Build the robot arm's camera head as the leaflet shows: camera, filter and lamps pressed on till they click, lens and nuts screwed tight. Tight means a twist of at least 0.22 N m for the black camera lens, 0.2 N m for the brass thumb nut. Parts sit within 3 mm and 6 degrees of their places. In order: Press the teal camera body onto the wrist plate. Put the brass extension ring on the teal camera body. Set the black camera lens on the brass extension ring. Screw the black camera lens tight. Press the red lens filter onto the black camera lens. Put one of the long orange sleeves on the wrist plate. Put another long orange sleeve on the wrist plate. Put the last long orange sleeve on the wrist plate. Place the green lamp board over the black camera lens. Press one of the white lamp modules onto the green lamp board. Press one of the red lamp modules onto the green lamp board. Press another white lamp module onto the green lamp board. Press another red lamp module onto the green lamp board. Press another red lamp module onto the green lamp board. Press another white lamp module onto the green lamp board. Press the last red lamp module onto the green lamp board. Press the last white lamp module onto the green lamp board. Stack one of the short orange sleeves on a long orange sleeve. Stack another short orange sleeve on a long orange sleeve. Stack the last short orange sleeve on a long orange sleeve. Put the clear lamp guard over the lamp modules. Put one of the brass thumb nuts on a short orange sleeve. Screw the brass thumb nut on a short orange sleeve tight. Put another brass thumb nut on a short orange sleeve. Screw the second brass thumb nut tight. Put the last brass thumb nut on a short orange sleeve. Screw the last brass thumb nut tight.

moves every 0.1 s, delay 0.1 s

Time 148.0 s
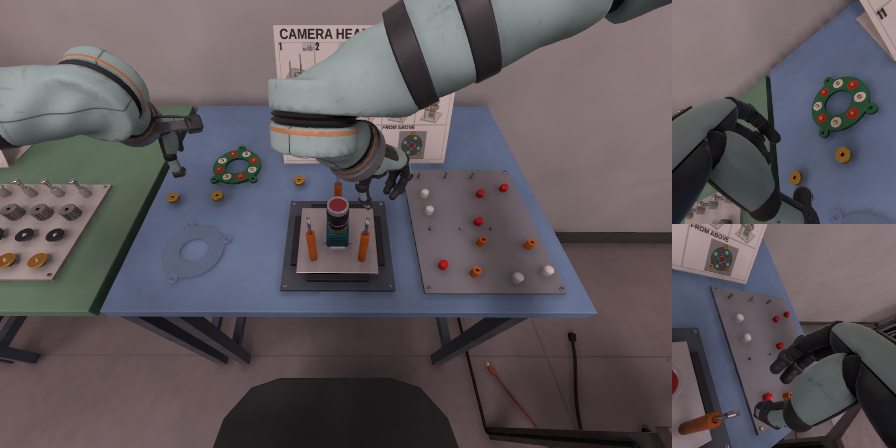C555 R519581319505600498583497556027t513519605i520559605m506559605e561502295 L433591345500600499535499406031t513491593i513431593m505463562e383537277 E500548

R553496509500482501500 L511535536t500497499i500503498m500500499
R555499509500482501500e563506480 L510535536t499502498i499498498m500500501
R555500509500482501500 L509535536t500500498i500499499
R554501509500482501500 L508534534502501500500t500501499
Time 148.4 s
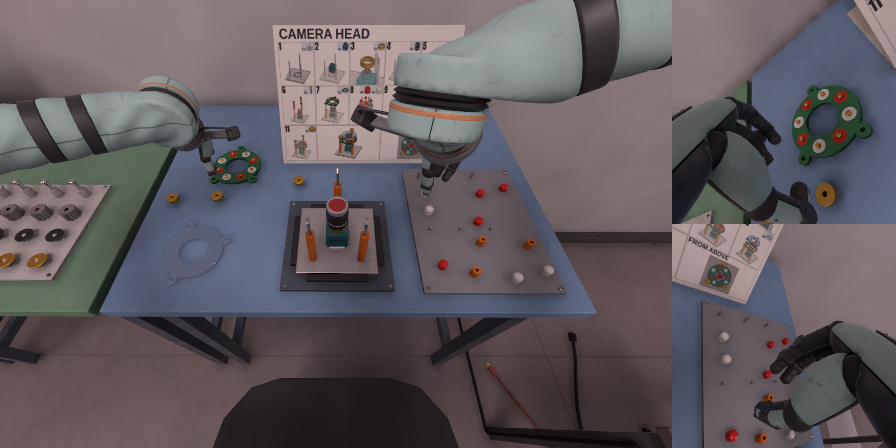C555 R540579323503600499565499576027t513519605i520559605m506559605e587500286 L437607361500600499534499406028t513488592i513433592m505463562e392548288 E500548

R554500508500483501500 L507528528
R552499508501483501500 L505520520
R543499506501486501500 L503510510
R532499504500490501500
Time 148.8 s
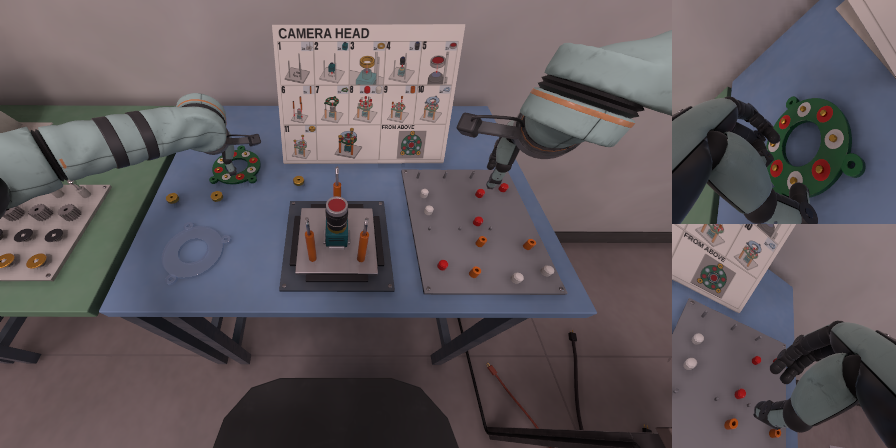C555 R564579327501600499542500591027t513519605i520559605m506559605e613508269 L440620374500600499533499406029t513489591i513432591m505463563e401558295 E500548

R517499502500495500500
hold
R499499500
hold
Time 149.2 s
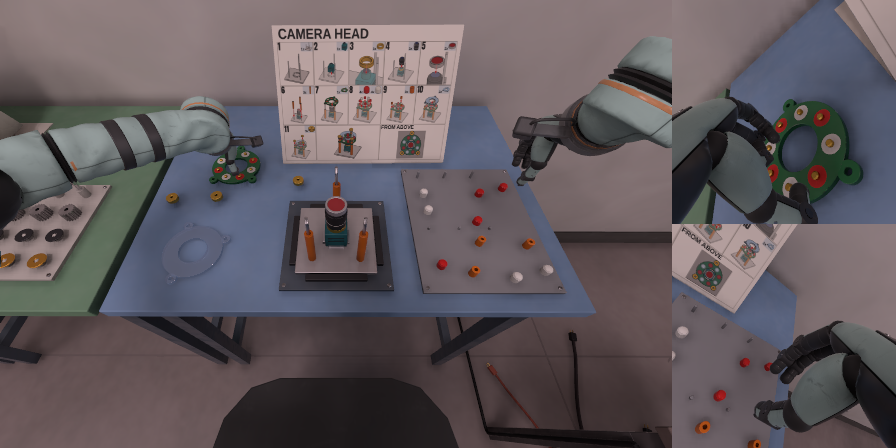C555 R572580329500600500533500594027t513519605i520559605m506559605e620513262 L440621375499600500533500406029t513489591i513432591m505463563e402559296 E500548

hold
hold
hold
R499498498 L500497498
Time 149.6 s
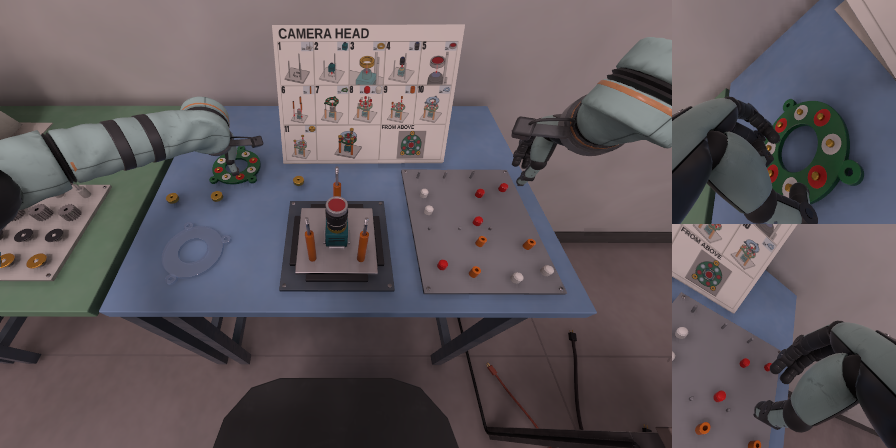C555 R572580329500600500534500594027t513519605i520559605m506559605e620513262 L440621375500600500533500406029t513489591i513432591m505463563e402559296 E500548

hold
R499498499
hold
hold
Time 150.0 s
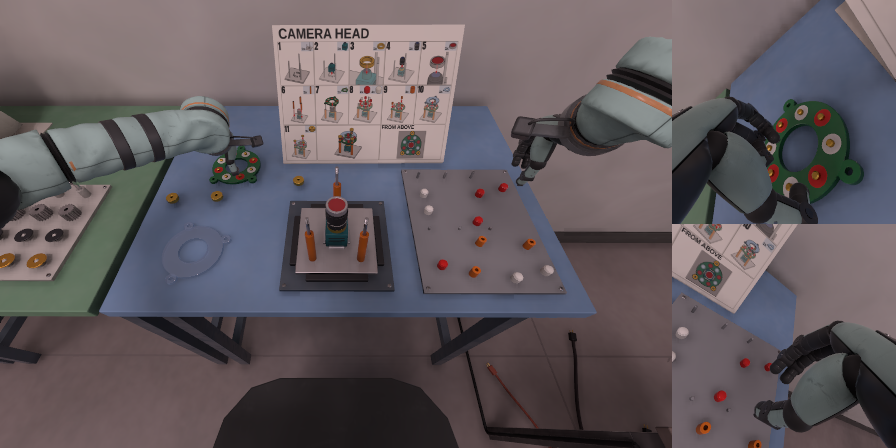C555 R572580329500600500534500594027t513519605i520559605m506559605e620513262 L440620375500600500533501406029t513489591i513432591m505463563e402558296 E500548

L499507498
L498516497499500499500
L498521497
L499522498500500500500e506510502
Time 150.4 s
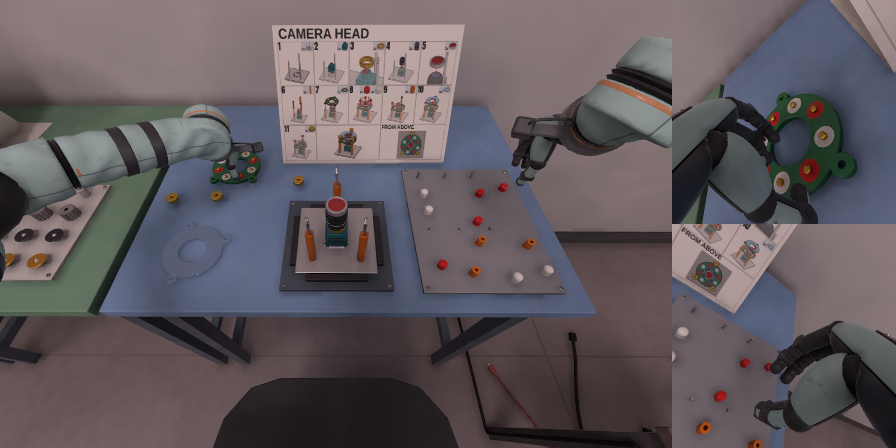C555 R572580329500600500534500594027t513519605i520559605m506559605e620513262 L440625375500600499533499406029t513489591i513432591m505463563e402560296 E500548

L500518499
L500512499
L500506498
hold
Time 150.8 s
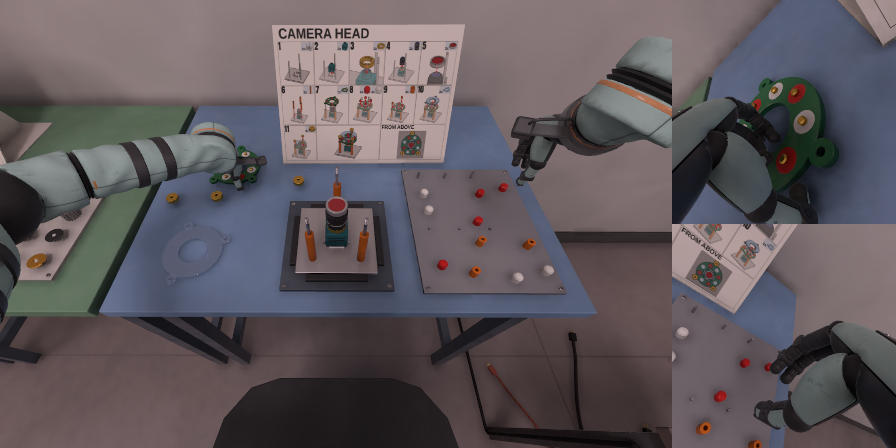C555 R572580329500600500534500594027t513519605i520559605m506559605e620513262 L440633374500600500533500406029t513489591i513432591m505463563e404564296 E500548

hold
L499500499t500497500i500503501
Lt501495500i501505501
hold
Lt501496500i501505500
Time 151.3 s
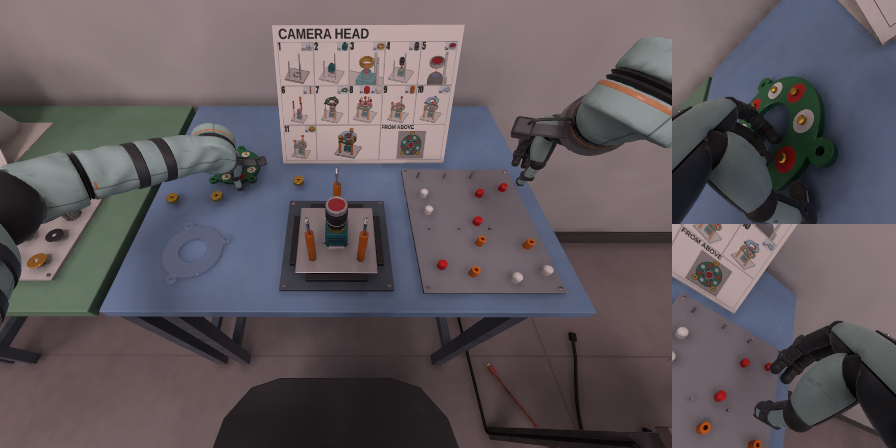C555 R572580329500600500534500594027t513519605i520559605m506559605e620513262 L439633375500600500533500406026t513487591i513434591m505463563e404564296 E500548

Li500505500
Li500505500
Lt499504500i500505501
Li500504501
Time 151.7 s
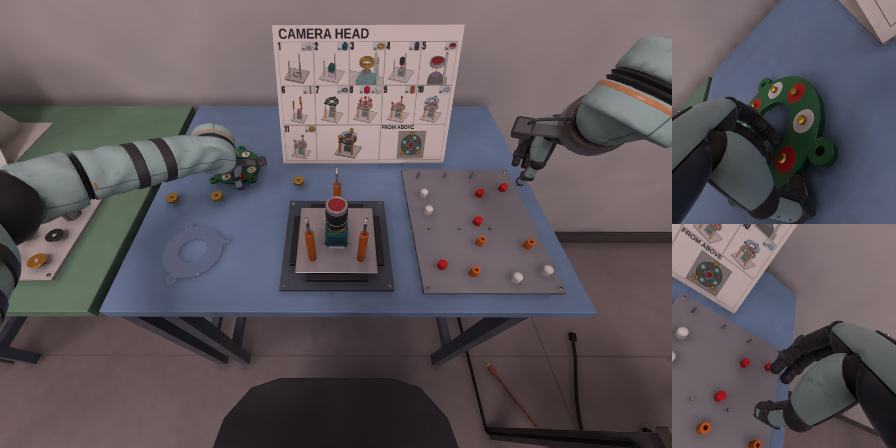C555 R572580329500600500534500594027t513519605i520559605m506559605e620513262 L439633375500600500533500406019t514483591i514440591m505463563e404564296 E500548

Lt500500499i500501500m500500499
Lt501493499i501505498m500500498
Lt501487497i502509496m500500497
Lt501488497i502510496
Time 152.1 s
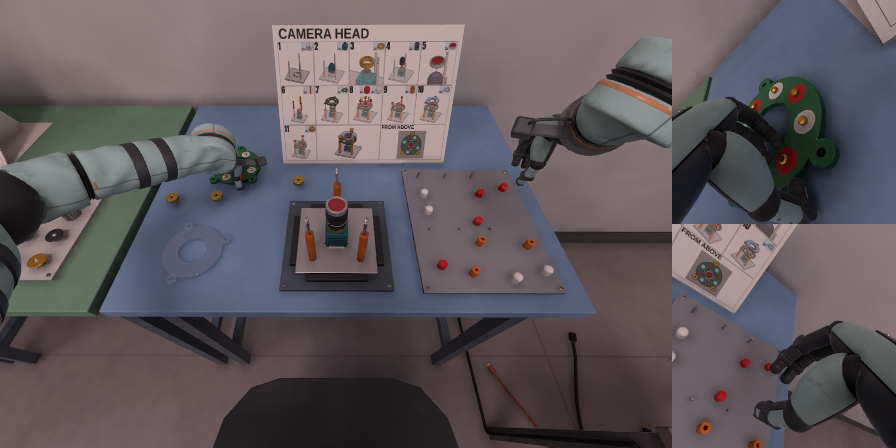C555 R572580329500600500534500594027t513519605i520559605m506559605e620513262 L439633375500600500533500406018t514484590i514442591m505463562e404565296 E500548

Lt501488497i502512496m500500497
hold
Lm500500497
hold
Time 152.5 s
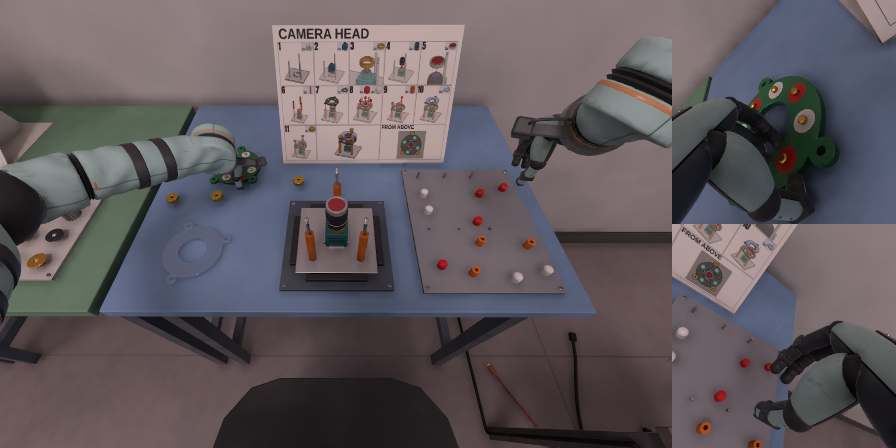C555 R572580329500600500534500594027t513519605i520559605m506559605e620513262 L439633375500600500533500406016t514481591i515442591m505463558e403565296 E500548

hold
L500491499i502513495m500500497
L501480498
L506468494
L513460488i502513493m500499498
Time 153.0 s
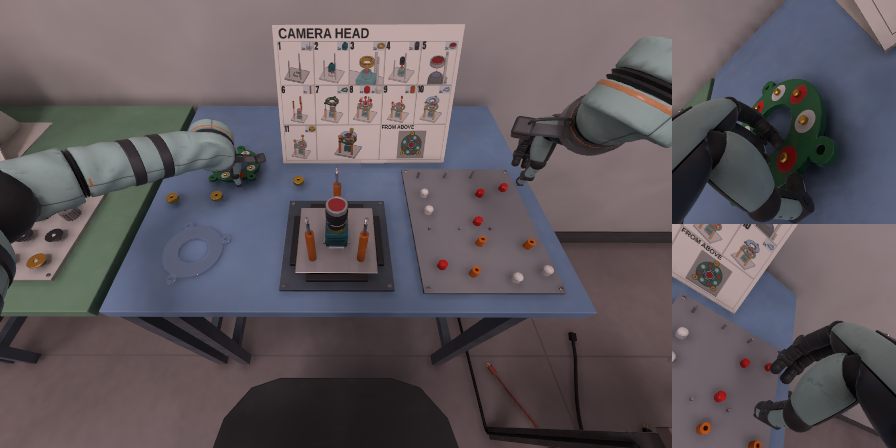C555 R572580329500600499534500594027t513519605i520559605m506559605e620513262 L440630374500600499533499406016t514481591i515442592m505463555e403563295 E500548

L523461479
L531466472
L534469469
L535470469e507480505
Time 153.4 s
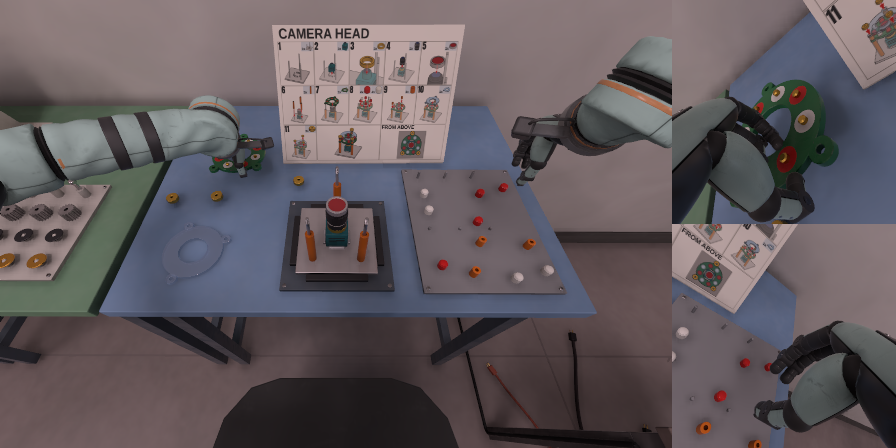C555 R572580329500600500534500594027t513519605i520559605m506559605e620513262 L449615366500600500533500406016t514481591i514442592m505462553e401555295 E500548

L535470469e513479508
L535469469e514480508
L535470468500501500500e519479509
L536472467
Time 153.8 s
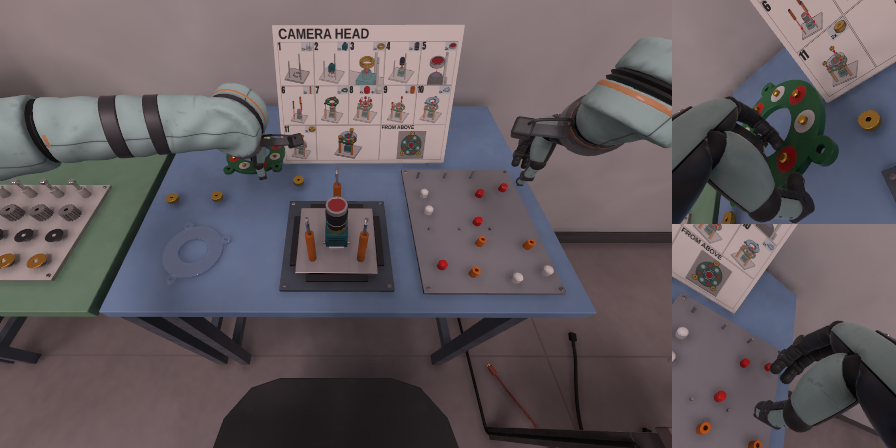C555 R572580329500600499534500594027t513519605i520559605m506559605e620513262 L464602353500600500533500406016t514481591i514442592m505462553e405546298 E500548

L537476466
L538481466
L539486465
L540490464
